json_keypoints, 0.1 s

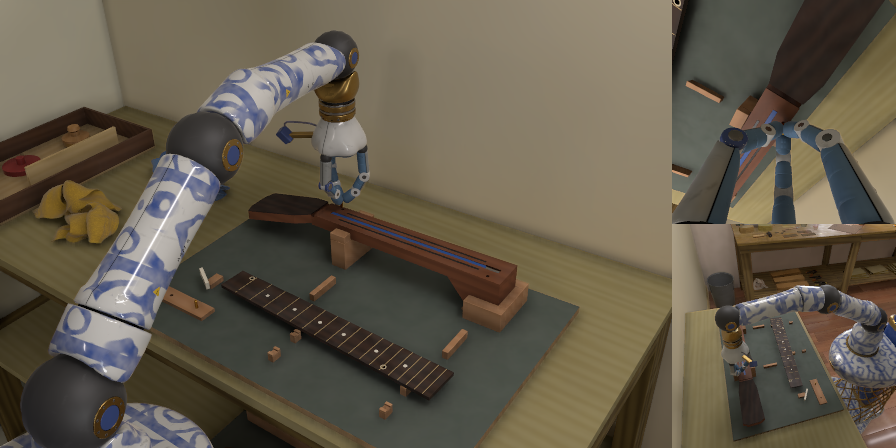R 663 79 115, 0 0 -100, 100 5 0, 1, tips 0 -9 146, 6 3 146, -8 4 146. Base. Camera -242 -632 777, 66 53 -53, 60 -80 -5
{"arm": {"points": [663.3, 78.8, 234.9, 652.6, 78.5, 115.0, 673.3, 79.5, 114.9], "thumb": [0.0, -9.3, 145.7], "index": [6.4, 3.2, 145.9], "middle": [-7.8, 3.6, 146.1]}, "base": [0.0, 0.0, 0.000]}

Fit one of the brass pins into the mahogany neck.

{"arm": {"points": [663.6, 79.4, 233.4, 653.3, 79.1, 113.5, 673.3, 80.1, 113.4], "thumb": [0.0, -4.9, 143.5], "index": [0.7, -0.4, 142.3], "middle": [-1.6, 1.0, 142.4]}, "base": [-0.2, -0.1, 0.000]}
